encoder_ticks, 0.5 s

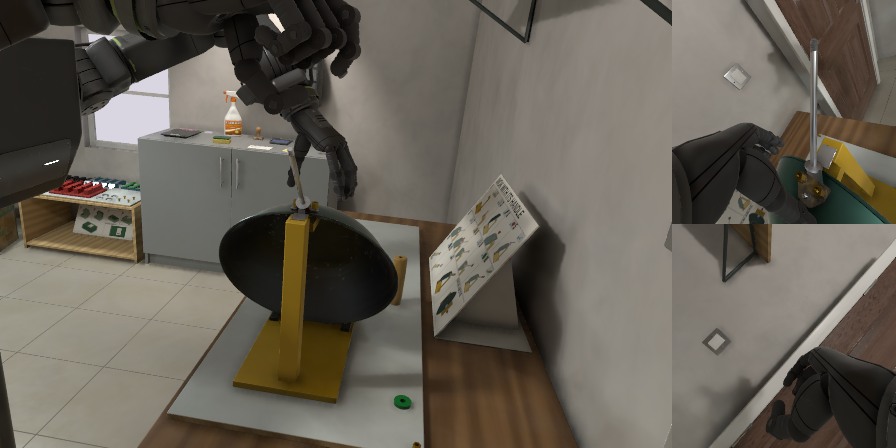R joints 84 63 -56 113 42 -65 50, 602 -280 509, 64 0 -77, 77 0 64, 11, tips 14 23 91, 14 56 92, 5 36 62, -8 34 55, -17 33 50. L joints 126 39 -122 110 85 -46 50, 535 100 335, 0 0 -100, -91 42 0, 81, tips 13 9 104, 18 -88 105, 3 -85 106, -11 -86 103, -24 -81 89. Torso joints 785. Base. Camera 661 -631 538, -12 94 -33, 99 15 8
3006,2768,1415,3337,2526,1312,2618,11,14,23,91,14,56,92,5,36,62,-8,34,55,-17,33,50,3480,2496,655,3304,3015,1524,2614,81,13,9,104,18,-88,105,3,-85,106,-11,-86,103,-24,-81,89,785,0,0,2048

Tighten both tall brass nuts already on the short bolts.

3006,2769,1415,3337,2525,1312,2618,11,14,23,91,15,55,92,5,36,62,-8,34,55,-18,33,50,3480,2496,655,3304,3015,1524,2615,57,13,-6,104,18,-73,105,3,-73,105,-10,-73,102,-23,-70,92,785,0,0,2048
